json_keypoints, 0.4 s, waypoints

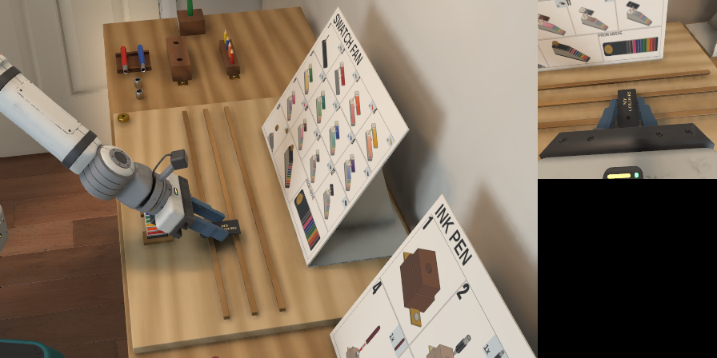R 678 -67 46, 75 21 -63, 27 -96 -1, 35. Camera 861 -1154 1003, -7 79 -61, 100 9 0
{"arm": {"points": [588.2, -92.6, 121.8, 670.4, -40.7, 46.4, 685.2, -93.4, 46.0]}}

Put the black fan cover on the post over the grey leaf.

{"arm": {"points": [558.1, -51.8, 155.6, 654.3, -26.9, 84.8, 655.3, -71.7, 84.5]}}
